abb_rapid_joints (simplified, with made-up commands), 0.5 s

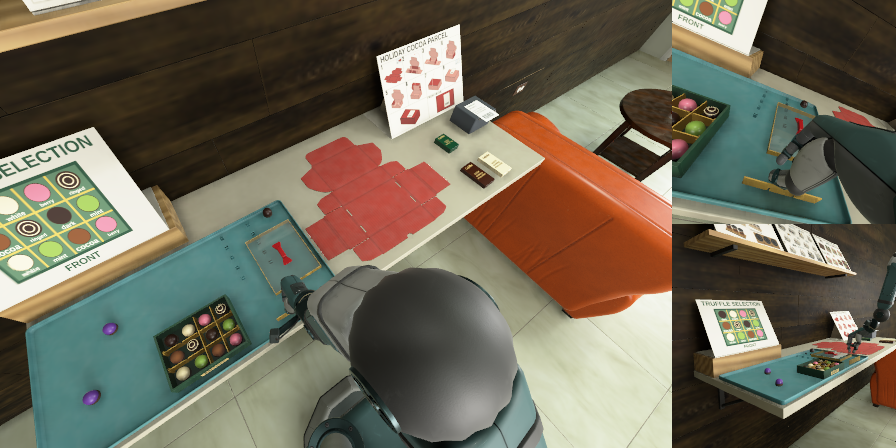R joints -94 34 132 -26 27, -3 474 74, -28 9 -96, 29 96 0, 2, tips 15 34 124, 16 60 125, 6 43 74. Torso joints 710. Base. Head 55 58. Camera -20 230 797, 30 43 -85, 82 -57 0
MoveAbsJ [-94.2,34.1,131.7,-26.0,26.9], v10, fine, tool0;
g_MoveTo 2.1;
Set_thumb [14.9,34.4,123.9];
Set_index [15.6,59.6,125.1];
Set_middle [6.4,43.4,74.3];
Set_torso [710.1];
Set_base [0.0,0.0,0.0];
Set_head [54.9,58.1];

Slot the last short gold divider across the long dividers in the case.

g_MoveTo 2.2;
Set_thumb [14.9,34.7,123.9];
Set_index [15.3,59.8,125.1];
Set_middle [6.3,43.3,74.7];
Set_base [6.7,0.0,0.1];
Set_head [54.8,58.1];
